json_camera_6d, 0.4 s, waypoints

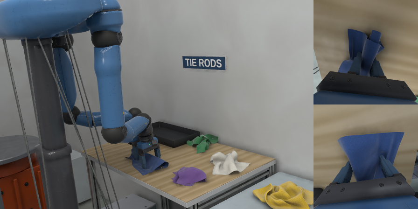R -26 288 1801, 18 94 28, -78 31 -54, 78. L -91 270 1913, 9 97 21, 80 -20 56, 27. Base. Camera 1544, -9 -97 -22
{"right": {"position": [-0.026, 0.288, 1.801], "rotation": [0.594, 0.124, -0.795, -0.785, 0.305, -0.539], "gripper": 0.078}, "left": {"position": [-0.091, 0.270, 1.913], "rotation": [-0.592, -0.116, 0.798, 0.801, -0.199, 0.565], "gripper": 0.027}, "base": [0.000, 0.000, 0.000]}

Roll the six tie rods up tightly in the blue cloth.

{"right": {"position": [-0.028, 0.292, 1.791], "rotation": [0.593, 0.122, -0.796, -0.786, 0.304, -0.538], "gripper": 0.090}, "left": {"position": [-0.091, 0.271, 1.913], "rotation": [-0.592, -0.117, 0.797, 0.800, -0.203, 0.565], "gripper": 0.023}, "base": [0.000, 0.000, 0.000]}
